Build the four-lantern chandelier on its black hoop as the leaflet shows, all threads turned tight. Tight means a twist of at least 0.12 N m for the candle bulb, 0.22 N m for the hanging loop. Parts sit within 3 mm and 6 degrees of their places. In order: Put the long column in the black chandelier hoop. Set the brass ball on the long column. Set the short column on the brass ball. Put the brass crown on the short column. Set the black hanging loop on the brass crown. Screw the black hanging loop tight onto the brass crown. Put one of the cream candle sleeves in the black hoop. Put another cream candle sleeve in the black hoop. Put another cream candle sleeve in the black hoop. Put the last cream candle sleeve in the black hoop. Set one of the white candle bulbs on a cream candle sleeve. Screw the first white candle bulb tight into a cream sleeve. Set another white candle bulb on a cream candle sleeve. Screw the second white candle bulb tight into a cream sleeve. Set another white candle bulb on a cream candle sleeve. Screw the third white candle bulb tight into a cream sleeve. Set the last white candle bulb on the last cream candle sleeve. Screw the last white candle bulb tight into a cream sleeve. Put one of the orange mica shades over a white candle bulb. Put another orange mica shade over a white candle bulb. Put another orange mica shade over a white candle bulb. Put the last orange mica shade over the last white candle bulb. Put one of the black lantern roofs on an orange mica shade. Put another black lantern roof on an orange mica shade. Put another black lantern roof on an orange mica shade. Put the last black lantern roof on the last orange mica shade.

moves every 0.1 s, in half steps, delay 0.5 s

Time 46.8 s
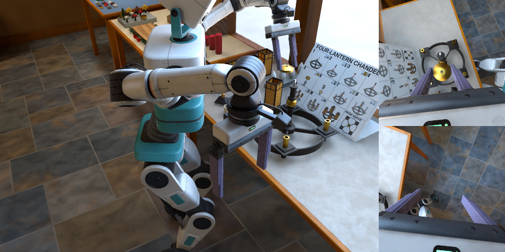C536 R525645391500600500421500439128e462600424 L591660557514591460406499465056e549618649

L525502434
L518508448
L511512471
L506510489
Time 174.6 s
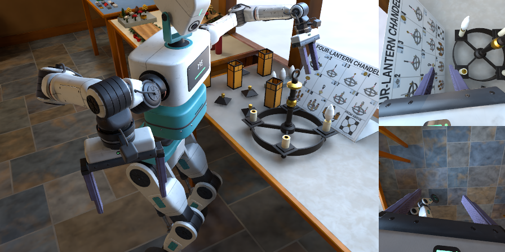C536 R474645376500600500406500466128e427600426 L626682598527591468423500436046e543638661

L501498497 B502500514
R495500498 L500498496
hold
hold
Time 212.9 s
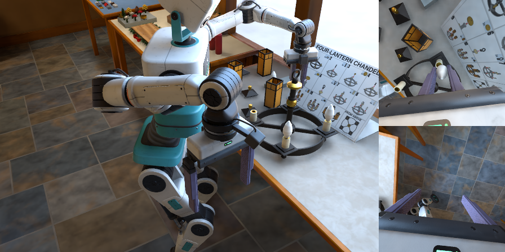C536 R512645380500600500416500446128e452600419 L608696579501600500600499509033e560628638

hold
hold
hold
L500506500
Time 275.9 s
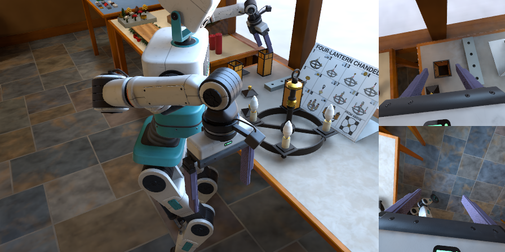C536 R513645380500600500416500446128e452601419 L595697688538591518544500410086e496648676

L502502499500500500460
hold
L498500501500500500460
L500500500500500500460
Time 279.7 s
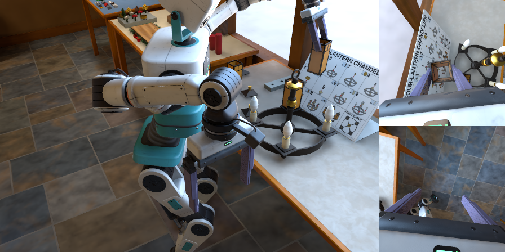C536 R513646380500600500416500446128e452601419 L636654580527591469425499434057e557615636

L500502489
hold
hold
L497498488
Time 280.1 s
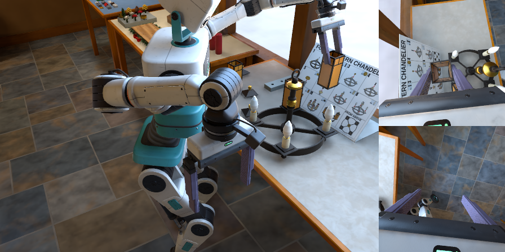C536 R513646380500600500416500446128e452601419 L637658559520591463412500452057e564617624

L493498470
L489500448
L486500431
L484502422
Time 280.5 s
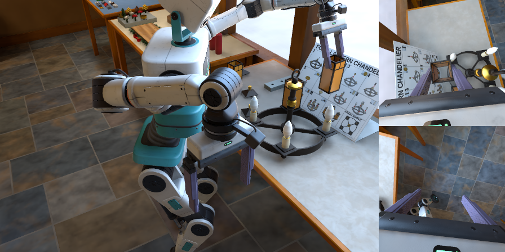C536 R513645380500600500416500446128e452601419 L637659556520591463411500454057e564617623

L484504422
L488510435
L493522455
L495542478
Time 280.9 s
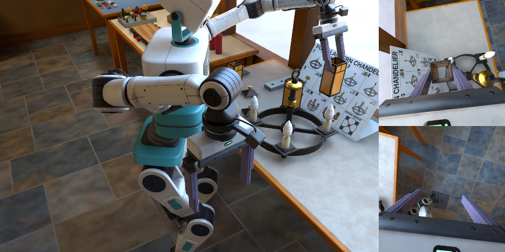C536 R513645380500600500416500446128e452601419 L635659546520591463411500453057e566616617

L497562493
L500574500
L501580502
L501580502e508528507
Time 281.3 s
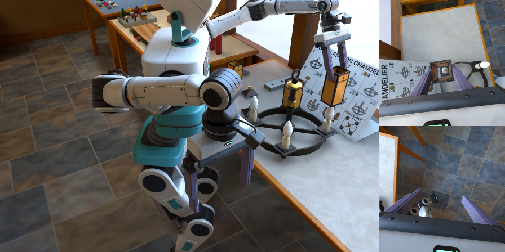C536 R513646380500600500416500446128e452601419 L633662532520591463412500453057e567616609

L498574501
L498556501
L500538500
L500520500
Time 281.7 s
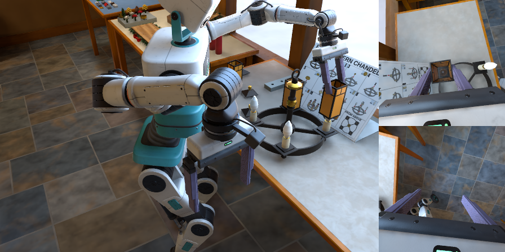C536 R513645380500600500416500446128e452601419 L632677531520591463411500453057e569623612

L500512500
L500508500
L500510500
L500510500
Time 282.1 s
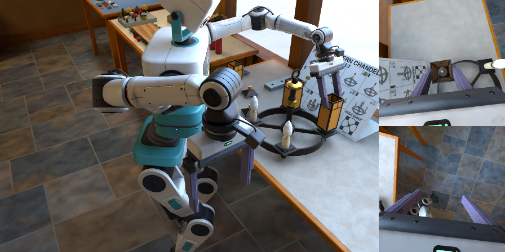C536 R513645380500600500416500446128e452601419 L632690531520591463412500453057e570628613

L500506500
L498502501
hold
hold
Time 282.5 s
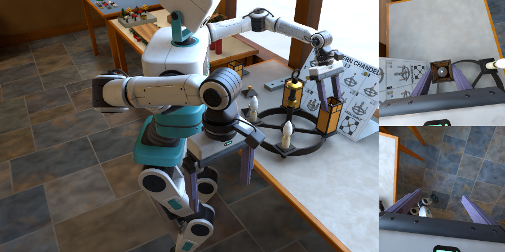C536 R513645380500600500416500446128e452601419 L632693531520591463411500453057e570629613

L500502500
L500504500501500502522
hold
hold
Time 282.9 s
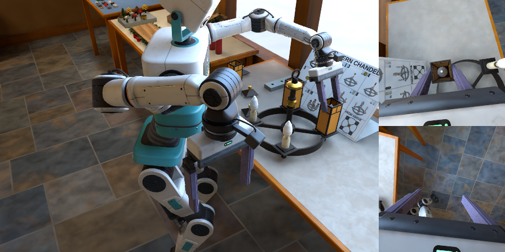C536 R513646380500600500416500446128e452601419 L632694531520590462412500453057e570630613

hold
L500494500
L498478505
L494460511
L493456519503500501500
L494460525
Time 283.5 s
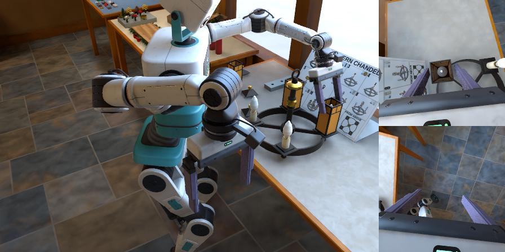C536 R513646380500600500416500446128e452601419 L632694531519591463411500453079e570630613

L494466540506500504500
L492468559509500505500
L483466584511502506500
L474466606512502508507
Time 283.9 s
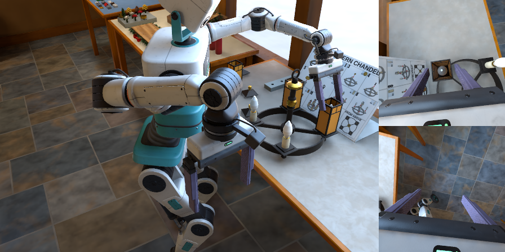C536 R513645380500600500416500446128e452601419 L631688533520591463412500453079e569627615

L464468620512500508500
L453476624512500508500e457480579
L442486623512500508500
L434494620512500508500
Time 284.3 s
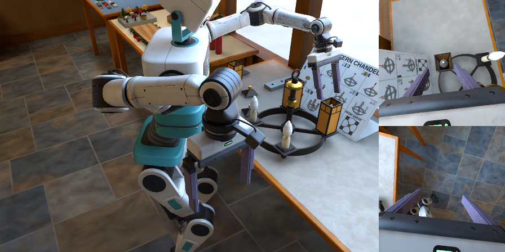C536 R513646380500600500416500446128e452601419 L630681543517593468411500454079e566622622

L425504615511498506500
L418512610511498506500
L412520606510498507500
L410524602510496507500
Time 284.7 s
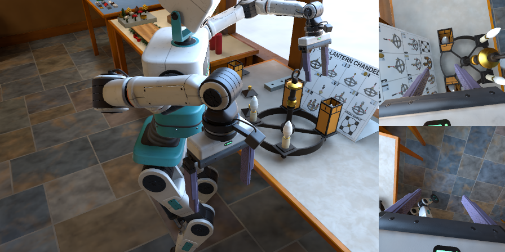C536 R513646380500600500416500446128e453601419 L621675569513596476411500454087e557619639

L409526600510496507500
L408528597508496507500
L408532597508496507500
L408534597510496507500
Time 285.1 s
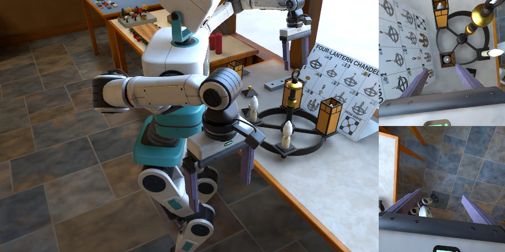C536 R513645380500600500416500446128e453601419 L604676594510598483412501453086e541623658

L409534599510496507500
L410534598508496507500
L413534599508496507500e395564510
L418534599510496507500e402558501
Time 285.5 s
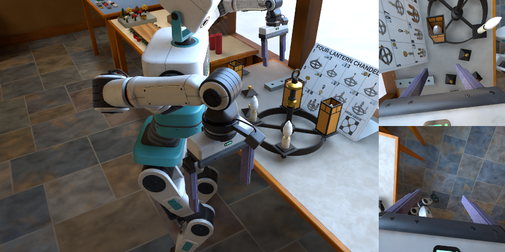C536 R513646380500600500416500446128e453601419 L585681615507599489413500450086e521633671

L431530586507498506500e414536495
L445524571507498506500e429510493
L465514549e455496494
L481506526e474492496
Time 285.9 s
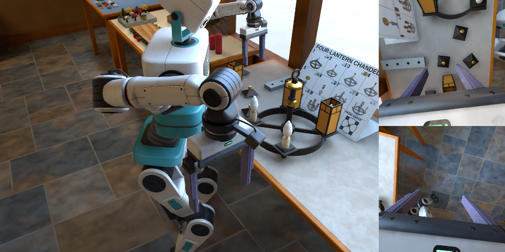C536 R513645380500600500416500446128e452601419 L565689637503600495415500448086e498646676

L492502512
hold
hold
hold
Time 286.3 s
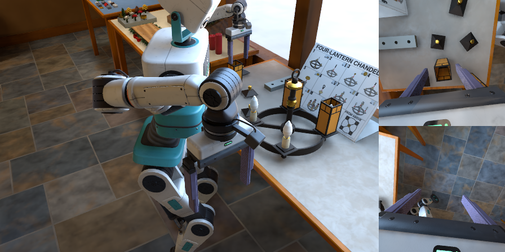C536 R513645380500600500416500446128e453601419 L551694654501600499416500446086e482651675

L502516499501500502500
L504530498501502502500e492484501
L501540497
L499542498
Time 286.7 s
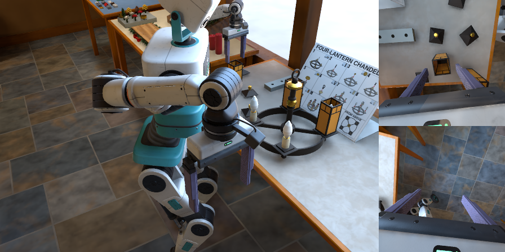C536 R513645380500600500416500446128e452601419 L550695656500600500416500446086e481650675

L500538500
L500530500499500498460
L500516500502500499460
L500506500500500500460
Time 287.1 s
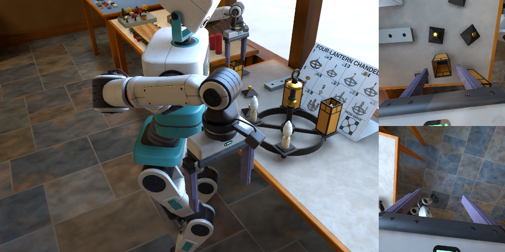C536 R513646380500600500416500446128e452601419 L550700656499600500415499447086e480648675

hold
L500500500500500500460
L500500500500500500490
L500500500500500500490
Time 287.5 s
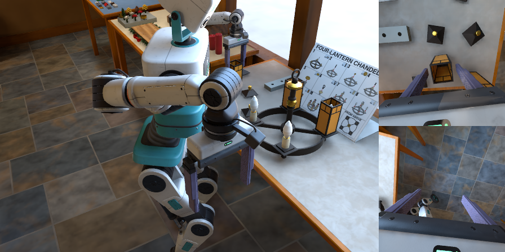C536 R513645380500600500416500446128e453601419 L550707656500600501415500447086e478648675

L500500500500500500490
hold
hold
hold
